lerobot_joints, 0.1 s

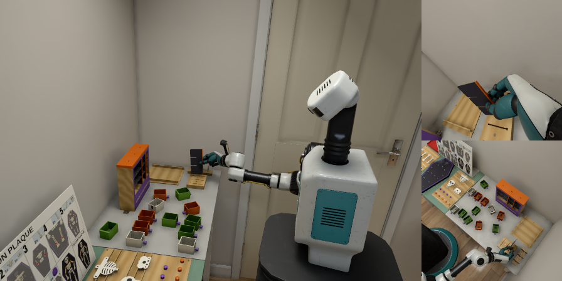R joints 3 45 89 -6 -36 129, 553 -551 112, 87 17 -47, 19 -98 -1, 0, tips 15 40 124, 23 53 125, 6 53 125, -10 40 63, -21 39 57. Torso joints 315. Base. Camera 134 800 831, 25 -89 -39, -96 -29 5
{"j1.pos": 3.1, "j2.pos": 45.2, "j3.pos": 89.5, "j4.pos": -5.6, "j5.pos": -35.7, "j6.pos": 129.4, "grip.pos": 0, "thumb_x.pos": 15.0, "thumb_y.pos": 39.5, "thumb_z.pos": 123.6, "index_x.pos": 23.2, "index_y.pos": 53.2, "index_z.pos": 125.4, "middle_x.pos": 6.1, "middle_y.pos": 53.2, "middle_z.pos": 124.8, "ring_x.pos": -9.5, "ring_y.pos": 40.3, "ring_z.pos": 63.1, "little_x.pos": -20.9, "little_y.pos": 39.5, "little_z.pos": 56.7, "t1.pos": 314.8, "forward.pos": 0.0, "left.pos": 0.0, "turn_left.pos": 0.0}

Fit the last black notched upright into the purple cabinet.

{"j1.pos": 8.1, "j2.pos": 38.6, "j3.pos": 93.9, "j4.pos": -3.5, "j5.pos": -42.0, "j6.pos": 119.0, "grip.pos": 0, "thumb_x.pos": 16.0, "thumb_y.pos": 50.1, "thumb_z.pos": 119.9, "index_x.pos": 21.7, "index_y.pos": 46.5, "index_z.pos": 123.0, "middle_x.pos": 5.5, "middle_y.pos": 46.2, "middle_z.pos": 122.1, "ring_x.pos": -9.5, "ring_y.pos": 40.4, "ring_z.pos": 60.9, "little_x.pos": -20.9, "little_y.pos": 39.5, "little_z.pos": 54.7, "t1.pos": 314.8, "forward.pos": 0.0, "left.pos": 0.0, "turn_left.pos": 0.0}
